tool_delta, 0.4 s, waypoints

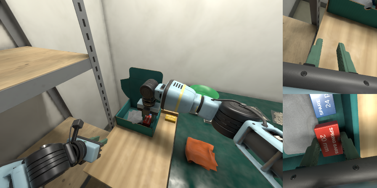R 39 462 389, 1 100 0, 92 -1 -39, 41. L -176 424 241, 21 70 68, 96 0 -29, 30. Base. Head -8 36. Camera 525, 0 59 81, 100 0 0

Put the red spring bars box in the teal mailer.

R500500507500500500497 L500500500 B500500500
